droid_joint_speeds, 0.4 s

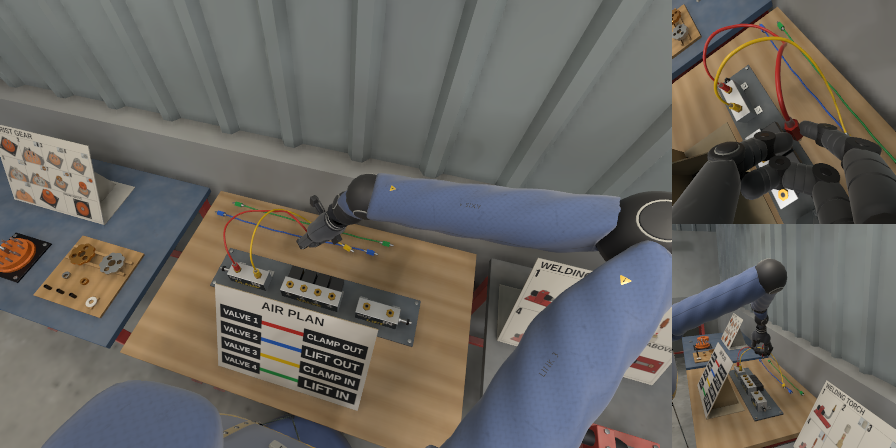R joints 117 25 -115 120 -41 9 -135, 644 108 209, 6 44 -89, 81 -54 -22, 0, tips 0 0 168, 15 28 178, -15 -24 119. Torso joints 709. Base. Camera 195 -134 1063, 52 19 -84, 33 -94 -1

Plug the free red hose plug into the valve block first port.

[-0.52, 0.34, -0.05, 0.35, 0.81, -0.39, -0.51, 1.00, 0.000, 0.000, 0.000, 0.000, 0.000, 0.000, 0.000, 0.000, 0.000, 0.000, 0.000, 0.000, 0.000]
